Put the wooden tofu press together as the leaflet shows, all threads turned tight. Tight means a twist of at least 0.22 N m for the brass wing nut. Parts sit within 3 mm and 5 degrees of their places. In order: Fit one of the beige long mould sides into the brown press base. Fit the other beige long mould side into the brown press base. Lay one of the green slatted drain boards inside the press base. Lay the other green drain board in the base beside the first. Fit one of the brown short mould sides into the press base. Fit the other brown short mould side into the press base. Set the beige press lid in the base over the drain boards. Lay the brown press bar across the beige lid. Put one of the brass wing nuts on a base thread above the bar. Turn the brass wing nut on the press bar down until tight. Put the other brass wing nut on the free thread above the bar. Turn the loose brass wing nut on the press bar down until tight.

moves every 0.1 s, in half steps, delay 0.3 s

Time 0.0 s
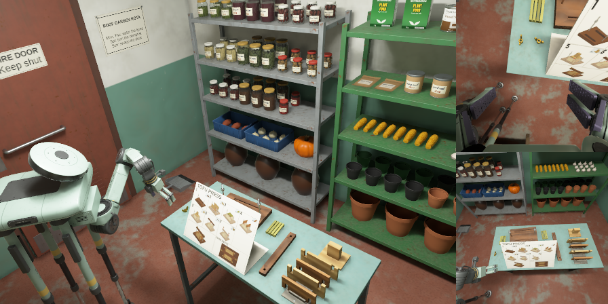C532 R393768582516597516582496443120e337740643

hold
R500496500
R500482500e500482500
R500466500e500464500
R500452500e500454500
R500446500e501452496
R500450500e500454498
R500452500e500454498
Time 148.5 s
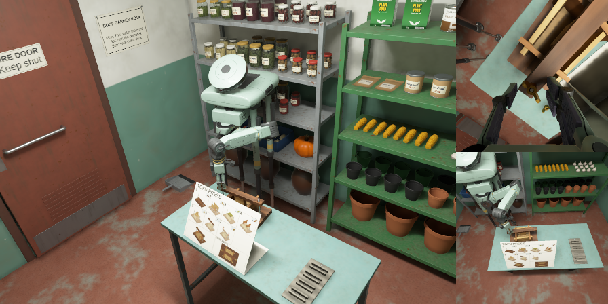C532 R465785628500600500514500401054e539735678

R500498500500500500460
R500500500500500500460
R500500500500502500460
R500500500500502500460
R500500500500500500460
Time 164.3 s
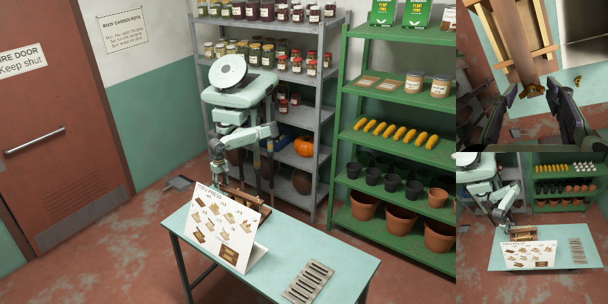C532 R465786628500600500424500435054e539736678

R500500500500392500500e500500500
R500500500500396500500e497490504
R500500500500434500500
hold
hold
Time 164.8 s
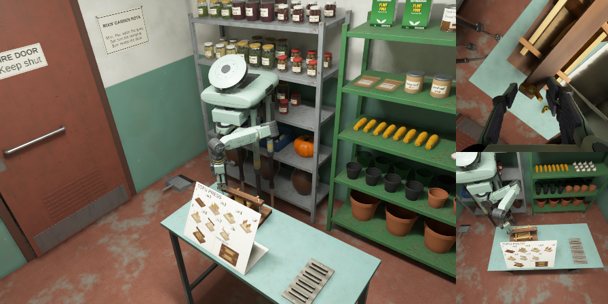C532 R465786628500600500513500401054e539735678

R500502500500500500460
R500500500500500500460
R500500500500500500460
R500500500500500500460
R500500500500500500460
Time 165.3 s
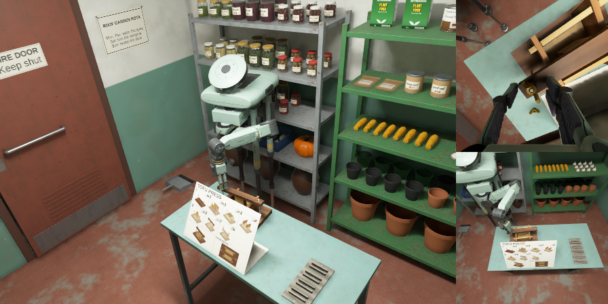C532 R465786628500600500533500406051e539733679

hold
hold
hold
hold
hold
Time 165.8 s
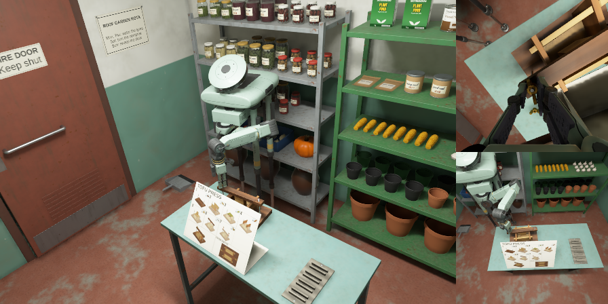C532 R465786628500600501533500406018e539733679

hold
hold
R502500499500546500500
R502500499500592500500
R501500497500616500500
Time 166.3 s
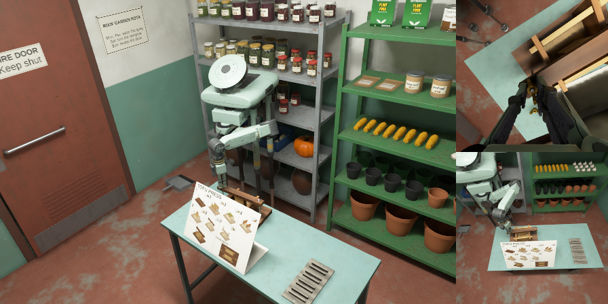C532 R465786628500600501533500406017e539733679

R501500497500614500500e505550477
R501500497500616500500
R501500497500616500500e501516493
R499500498500618500500e500502500
R499500498500618500500e499494503
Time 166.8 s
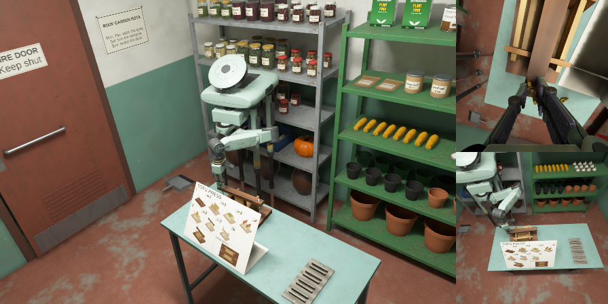C532 R465786628501600500452501412017e540742675

R499500498501616502500e500500500
R500500500503614501500e501496502
R500500500500616500500e499502498
R500500500500616500500e498496501
R500500500500616500500e500500500
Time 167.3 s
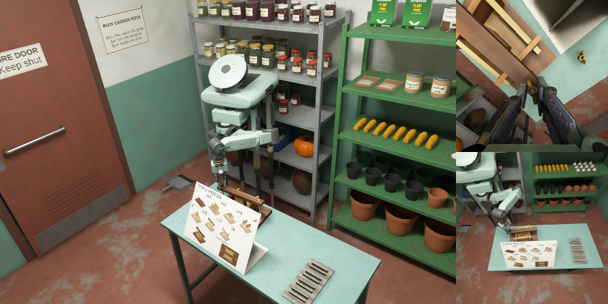C532 R465786628500600500401500487017e540744674

R500500500500614500500e498496501
R500500500502614499500
R500500500502614499500e499500498
R500500500502618499500e498502496
R500500500503616501500e499492503
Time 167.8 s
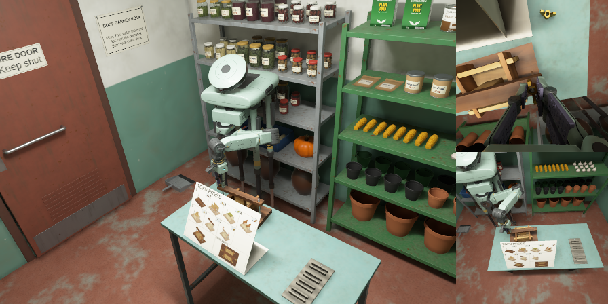C532 R465786628501600500447500585017e540744674

R500500500503618501500e499502498
R501500502502614499500e499492503
R501500502500614500500e502506499
R501500502502614499500e501496502
R500500500502614499500e499502498
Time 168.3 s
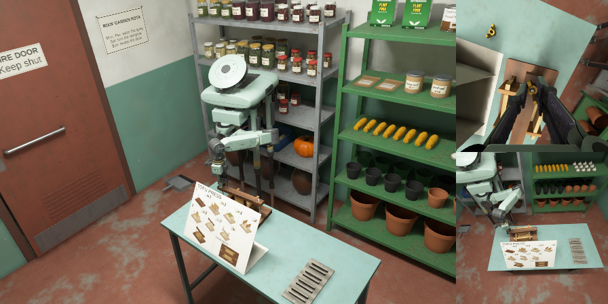C532 R465786628500600500539500592017e540744674

R500500500502614499500e499492503
R502500499502616499500e497506495
R502500499502614499500e498502496
R502500499502618499500e498504496
R502500499500610500500
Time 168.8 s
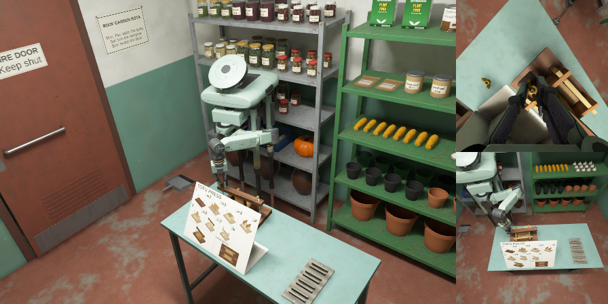C532 R465786628500600500599500513017e540744674

R502500499500584500500
R502500499500552500513
R502500499500522500500
hold
R500500500500500500500
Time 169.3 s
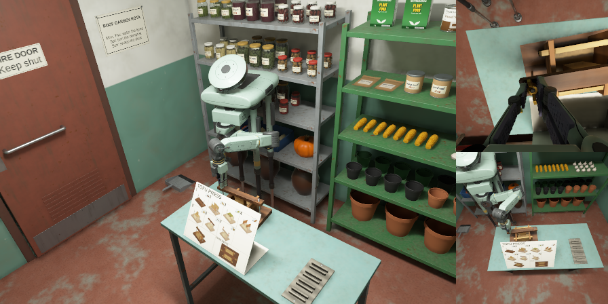C532 R465786628500600500568500427017e540748673

hold
hold
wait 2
R500500500500456500524e500478509
R500500500500410500500
R500500500500388500500
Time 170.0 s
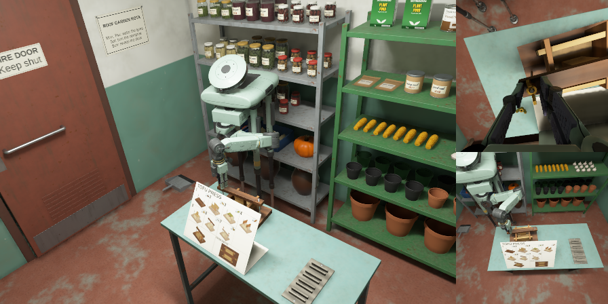C532 R465786628500600500560500420030e540749672

R499502498500388500500
R500500500500390500500e495454521
R500498500500388500500e495458519
R500498500500388500500e498482508
R500500500499390498500e499494503
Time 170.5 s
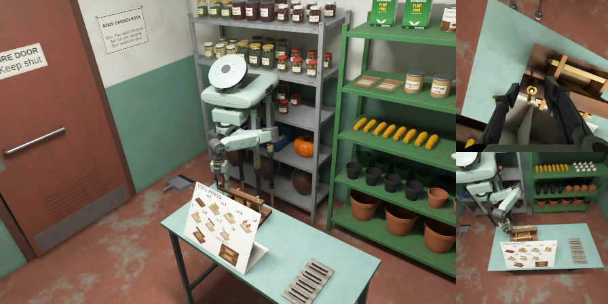C532 R465786628501600500595500470048e540741675

R500502500497388499500e502504499
R500500500498388501500e501498502
R500500500500390500500e501498502
R500500500500388500500e501506497
R500500500500388500500e502506499
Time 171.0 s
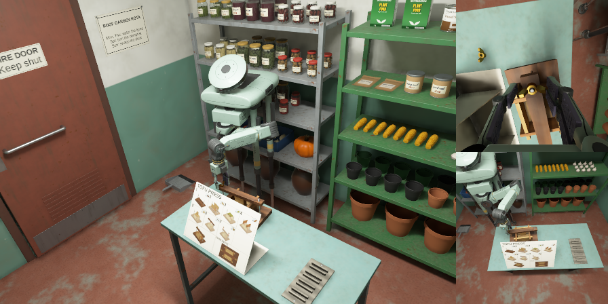C532 R465786628501600500569499572054e539736678

R500500500500390500500e502504499
R500500500499388498500e502496504
R500500500499398498500e499494503
R500500500500434500500
R500500500500474500500
